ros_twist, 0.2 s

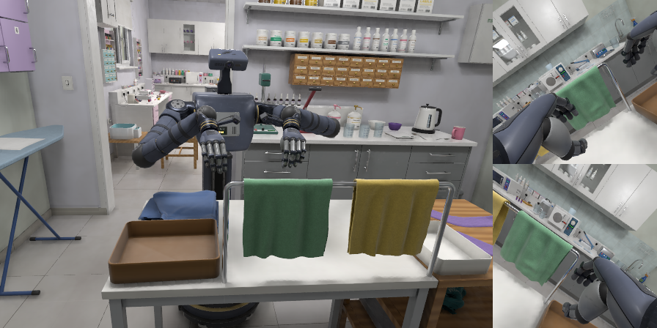R 648 -137 298, 40 7 -91, 92 -8 39, 46, tips 15 17 124, 21 77 126, 4 77 125, -12 78 121, -28 80 109. L 638 85 299, 35 -20 -92, -89 23 -39, 46, tips 15 -16 124, 21 -77 125, 4 -77 125, -12 -78 121, -28 -80 109. Base. Camera 1549 -330 614, -91 28 -31, 28 96 4

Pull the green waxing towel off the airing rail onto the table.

right_twist: {linear: {x: 0.070, y: 0.052, z: 0.065}, angular: {x: -0.04, y: -0.18, z: -0.01}}
right_gripper: {position: 0.046}
right_thumb: {thumb_x: 0.000, thumb_y: 0.000, thumb_z: 0.000}
right_index: {index_x: 0.000, index_y: 0.000, index_z: 0.000}
right_middle: {middle_x: 0.000, middle_y: 0.000, middle_z: 0.000}
right_ring: {ring_x: 0.000, ring_y: 0.000, ring_z: 0.000}
right_little: {little_x: 0.000, little_y: 0.000, little_z: 0.000}
left_twist: {linear: {x: 0.133, y: 0.025, z: 0.067}, angular: {x: -0.03, y: -0.21, z: -0.01}}
left_gripper: {position: 0.046}
left_thumb: {thumb_x: 0.000, thumb_y: 0.000, thumb_z: 0.000}
left_index: {index_x: 0.000, index_y: 0.000, index_z: 0.000}
left_middle: {middle_x: 0.000, middle_y: 0.000, middle_z: 0.000}
left_ring: {ring_x: 0.000, ring_y: 0.000, ring_z: 0.000}
left_little: {little_x: 0.000, little_y: 0.000, little_z: 0.000}
cmd_vel: {linear: {x: 0.000, y: 0.000}, angular: {z: 0.00}}
